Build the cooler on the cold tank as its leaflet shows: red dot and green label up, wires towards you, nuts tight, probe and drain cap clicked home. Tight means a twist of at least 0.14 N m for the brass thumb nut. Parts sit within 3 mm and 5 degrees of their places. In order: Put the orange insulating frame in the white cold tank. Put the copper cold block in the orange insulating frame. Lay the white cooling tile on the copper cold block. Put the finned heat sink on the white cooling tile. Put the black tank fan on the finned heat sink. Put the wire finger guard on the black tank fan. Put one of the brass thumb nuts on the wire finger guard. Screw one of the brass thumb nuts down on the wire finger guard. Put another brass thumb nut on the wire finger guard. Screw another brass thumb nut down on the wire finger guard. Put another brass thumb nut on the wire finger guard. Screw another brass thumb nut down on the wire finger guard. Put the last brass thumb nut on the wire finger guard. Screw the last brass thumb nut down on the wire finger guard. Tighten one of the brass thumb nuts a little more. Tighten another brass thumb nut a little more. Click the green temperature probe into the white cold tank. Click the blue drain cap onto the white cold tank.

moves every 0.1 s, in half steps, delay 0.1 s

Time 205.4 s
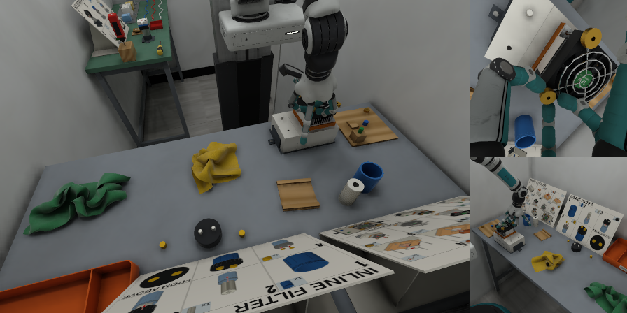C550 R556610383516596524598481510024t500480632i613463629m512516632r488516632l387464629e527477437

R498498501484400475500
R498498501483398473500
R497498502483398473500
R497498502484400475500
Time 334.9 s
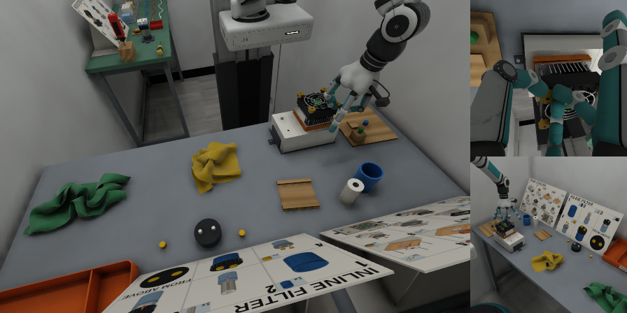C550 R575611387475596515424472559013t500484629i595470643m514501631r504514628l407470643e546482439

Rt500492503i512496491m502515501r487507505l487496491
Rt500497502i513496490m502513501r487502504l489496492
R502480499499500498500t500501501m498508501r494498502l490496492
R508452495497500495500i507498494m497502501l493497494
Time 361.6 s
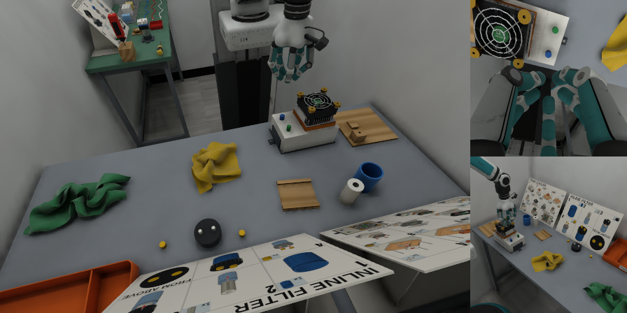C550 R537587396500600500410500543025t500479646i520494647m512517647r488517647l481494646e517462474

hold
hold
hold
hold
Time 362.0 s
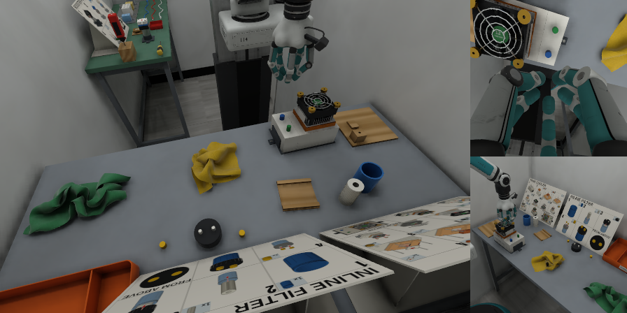C550 R537587396500600500410500543025t500479646i520494647m512517647r488517647l481494646e517462474

hold
hold
hold
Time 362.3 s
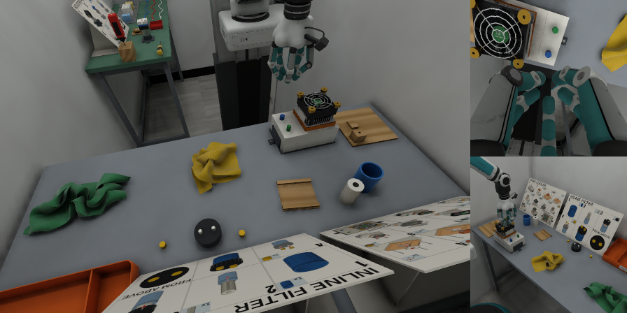C550 R537587396500600500410500543025t500479646i520494647m512517647r488517647l481494646e517462474

hold
hold
R498498501
done
